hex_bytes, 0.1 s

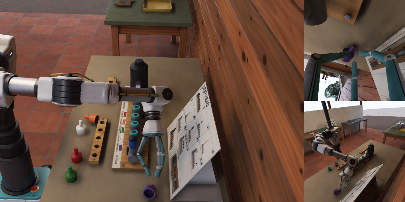R 31 969 927, 4 71 -70, 98 -16 -11, 26, tips 0 -19 200, 17 9 200, -17 9 200. Base. Camera 1024, 1 56 83, 100 -2 0

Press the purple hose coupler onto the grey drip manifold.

800800800800800800DA6800800800800800800800800800800800800
